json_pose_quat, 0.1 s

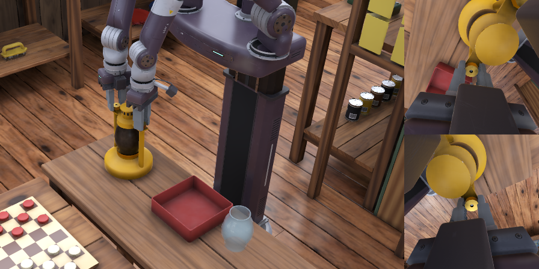R 441 -65 997, 0 1 -100, 96 -29 0, 25. L 442 59 998, 1 0 -100, -95 -33 -1, 25. Base. Camera 1351 1140 1983, -60 -55 -58, -71 70 8
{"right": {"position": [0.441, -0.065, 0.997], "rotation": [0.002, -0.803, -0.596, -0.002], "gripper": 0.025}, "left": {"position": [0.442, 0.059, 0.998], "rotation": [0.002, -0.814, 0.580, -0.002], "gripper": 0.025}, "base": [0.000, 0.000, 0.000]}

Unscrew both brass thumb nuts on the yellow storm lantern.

{"right": {"position": [0.440, -0.064, 0.997], "rotation": [0.003, -0.615, -0.788, -0.001], "gripper": 0.000}, "left": {"position": [0.442, 0.060, 0.998], "rotation": [0.001, -0.939, 0.345, -0.002], "gripper": 0.000}}
